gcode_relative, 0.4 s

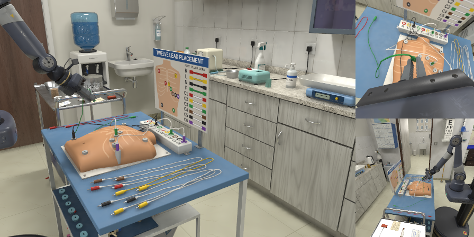R 467 -67 236, 71 -2 -70, 36 -85 39, 11. Base. Camera 103 -1300 563, 51 79 -32, 84 -55 -1

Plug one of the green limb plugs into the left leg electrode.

G91 G1 X-28.1 Y-37.8 Z-14.9 A7.9 B0.1 C-14.7 S0.0
